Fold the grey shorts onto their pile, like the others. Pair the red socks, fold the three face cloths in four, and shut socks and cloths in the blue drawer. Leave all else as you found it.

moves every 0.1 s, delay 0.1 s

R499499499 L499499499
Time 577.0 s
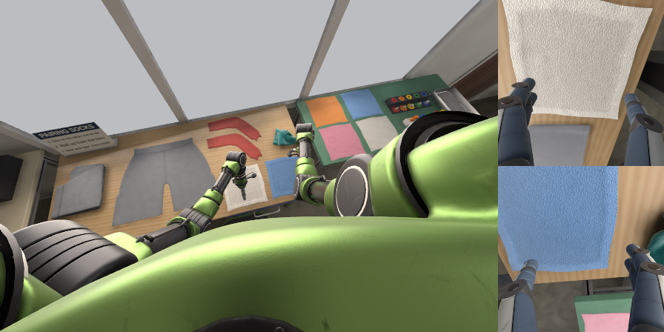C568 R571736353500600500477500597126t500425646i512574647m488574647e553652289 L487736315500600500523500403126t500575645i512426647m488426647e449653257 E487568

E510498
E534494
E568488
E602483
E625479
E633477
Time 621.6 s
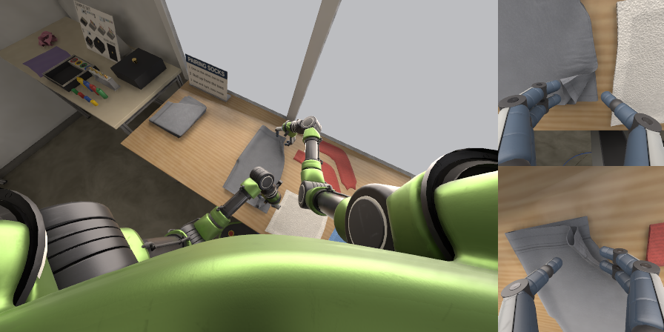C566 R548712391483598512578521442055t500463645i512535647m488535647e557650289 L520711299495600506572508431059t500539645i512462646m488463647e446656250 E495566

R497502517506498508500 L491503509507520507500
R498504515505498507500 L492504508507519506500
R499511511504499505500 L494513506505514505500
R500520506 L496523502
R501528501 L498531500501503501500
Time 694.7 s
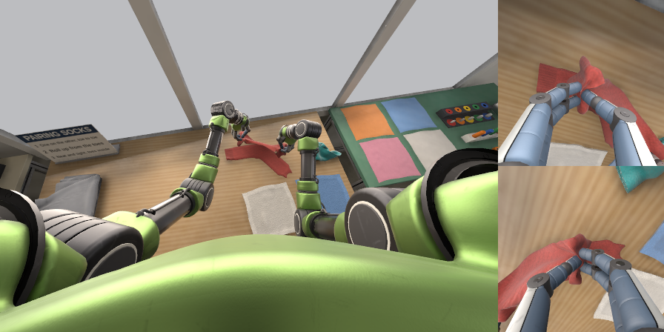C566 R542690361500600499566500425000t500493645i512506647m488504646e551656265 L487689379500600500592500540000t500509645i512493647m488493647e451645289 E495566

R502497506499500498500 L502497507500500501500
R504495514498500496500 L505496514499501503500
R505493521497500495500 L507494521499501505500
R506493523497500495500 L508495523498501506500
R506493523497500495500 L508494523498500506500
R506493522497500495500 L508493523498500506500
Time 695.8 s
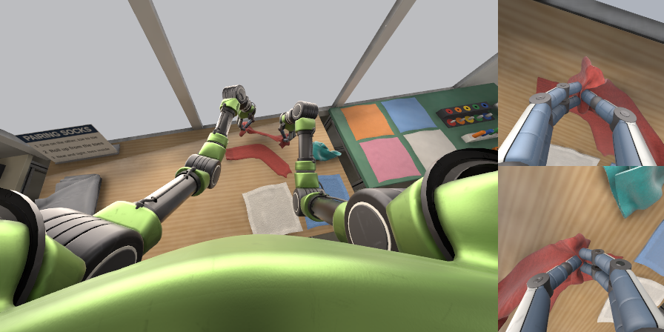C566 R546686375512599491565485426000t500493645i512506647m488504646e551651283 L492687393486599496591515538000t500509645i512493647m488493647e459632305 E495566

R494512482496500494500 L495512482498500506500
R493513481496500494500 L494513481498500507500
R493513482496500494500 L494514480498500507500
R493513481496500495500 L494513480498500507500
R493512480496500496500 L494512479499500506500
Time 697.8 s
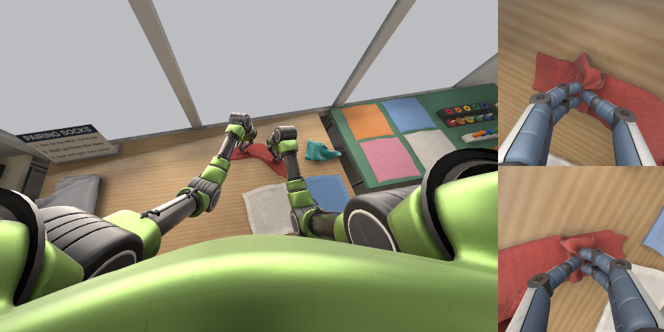C566 R535706355519597484564475427000t500493645i512506647m488504646e549656266 L489706372476597493589525538000t500508645i512493647m488494647e457645287 E495566

R505504491506500506500 L491505494503500492500
R505503493505500505500 L492503496502500493500
R505503493504500505500 L492503496502500494500
R506502493504500505500 L492502497502500494500
R506502493504500505500 L492502496502500494500
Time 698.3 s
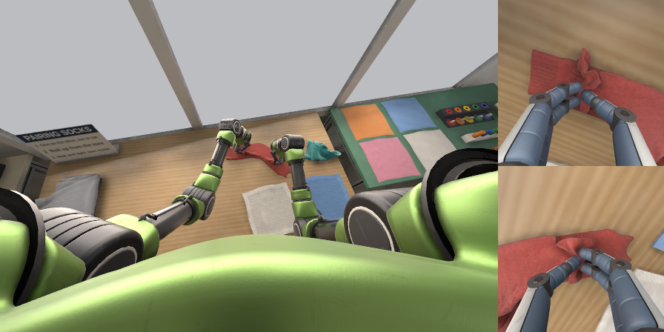C566 R537708353510599492566488426000t500493645i512506647m488504646e551656258 L486708370488599496591512539000t500508645i512493647m488494647e452648282 E495566

R504501495
hold
hold
hold
hold
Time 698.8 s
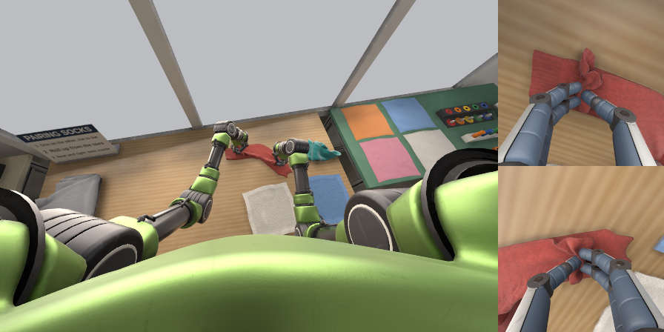C566 R539709351506600496566493425000t500493645i512506647m488504646e551656254 L484709369493600498592507539000t500508645i512493647m488494647e450649280 E495566

hold
hold
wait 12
R502493505 L500493505500499499500
R503486511501499501500 L500486511
R505480516501499502500 L500480516501498498500
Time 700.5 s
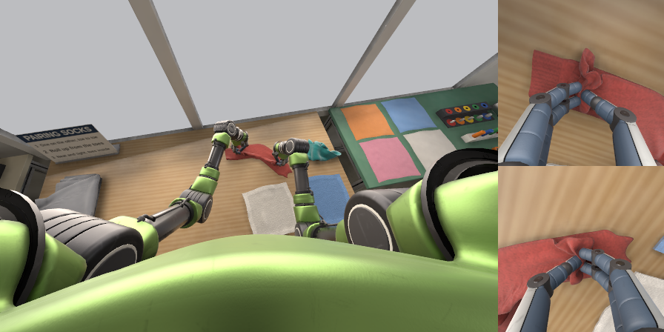C566 R539708352506600496566493425000t500493645i512506647m488504646e551656254 L484708370494600498592507539000t500508645i512493647m488494647e450649280 E495566

R505478518502499502500 L500477518501498498500
R505477519502499502500 L500477518501498497500
R505477518502499502500 L500477518501498497500
R505477518501499502500 L500477518501498497500
R506478518501499502500 L500477518501498498500
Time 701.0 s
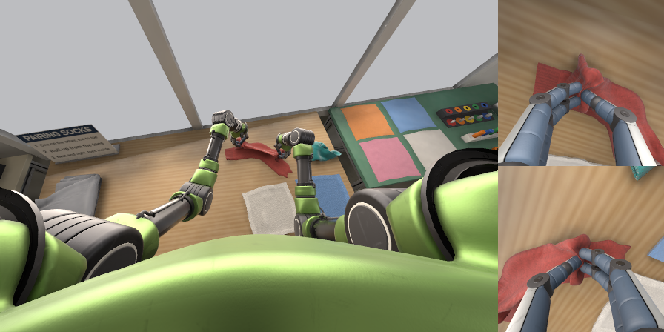C566 R541698360503600498568497426000t500493645i512506647m488504646e551656262 L484699378498600499591503542000t500508645i512493647m488494647e451646287 E495566

R505478518501499502500 L501477518501498498500
R506479518501499502500 L500479518501498498500
R506486520501498501500 L499486520501497498500
R507494522 L498494521500495499500
R507501523501497500500 L497500523500494500500
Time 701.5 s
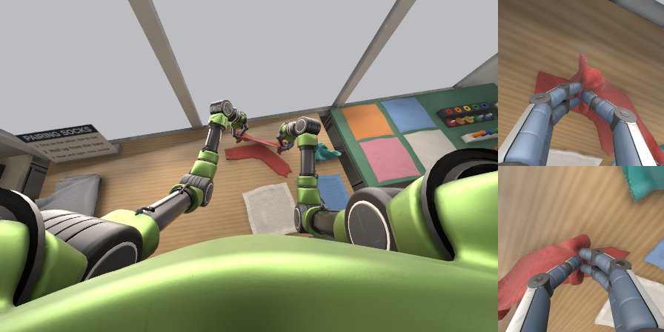C566 R543692367500600500569499427000t500493645i512506647m488504646e552655269 L485692385500600500590500544000t500508645i512493647m488494647e451643292 E495566

R507503524500497500500 L497503523500494500500
R508504524500497500500 L497504524501494500500
R507505523500497500500 L497505522501494500500
R506513516501497500500 L498513516501494500500
R502520509501497500500 L499520508500494500500
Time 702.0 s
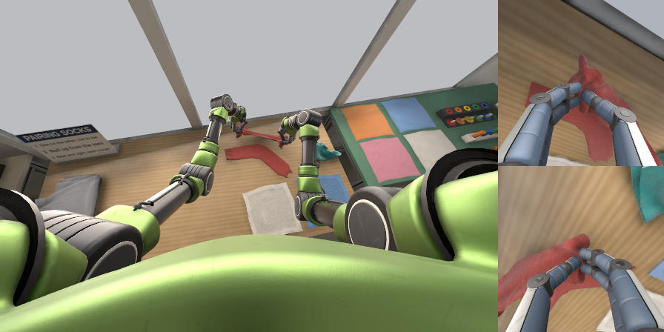C566 R546694377500600499572499430000t500493645i512506647m488504646e553653279 L484694395500600500585500552000t500508645i512493647m488494647e452638300 E495566

R497521505 L503521504500495500500
R492516506500498500500 L508516503500496500500
R489511508 L511511505501497500500
R489509509 L513509506
R489508509500499500500 L513508507501498500500
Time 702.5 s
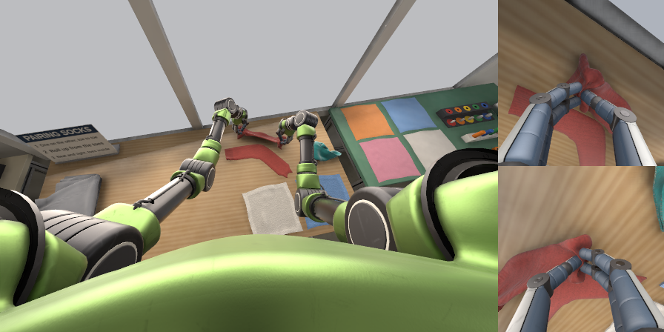C566 R544701381500600499574499433000t500493645i512506647m488504646e553652283 L487701398500600500582500557000t500508645i512493647m488494647e454634304 E495566

R488508509 L513508506500498500500
R488509508501499500500 L513509505500498500500
R489509508 L512509505500498500500
R490510508 L511510505501498500500
R489510508 L511510506501498500500
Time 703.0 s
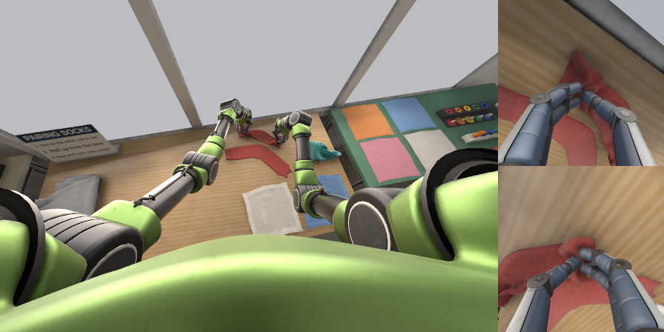C566 R540705384500600500574500433000t500493645i512506647m488504646e552651285 L492705400500600499580501559000t500508645i512493647m488494647e457631307 E495566

R489511508 L511510505501498499500
R490510507 L511509505500498499500
R493506505 L507506502
L504502501500499500500
L501500499
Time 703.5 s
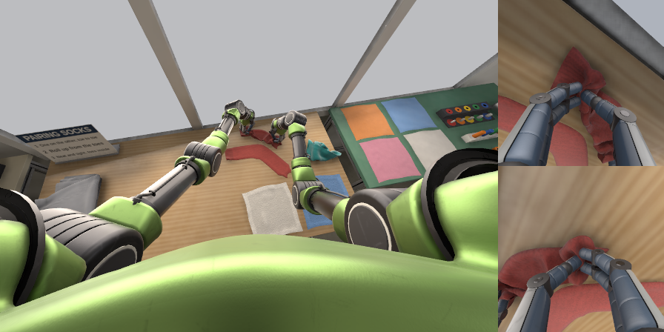C566 R537709387500600500574500433000t500493645i512506647m488504646e551650289 L496709403500600500579500562000t500508645i512493647m488494647e460624313 E495566

hold
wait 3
L499499498
hold
L498498497
hold
